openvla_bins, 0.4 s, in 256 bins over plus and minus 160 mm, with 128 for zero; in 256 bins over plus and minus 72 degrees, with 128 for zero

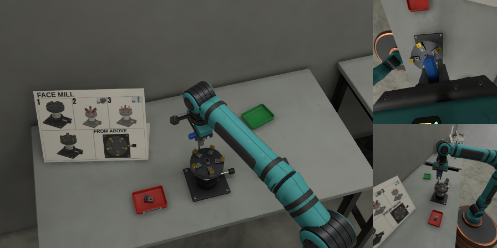R 46 57 1562, 2 63 78, -40 -71 58, 15. Camera 2374, -2 -62 -78

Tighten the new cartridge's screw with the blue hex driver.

127 127 128 127 76 64 0
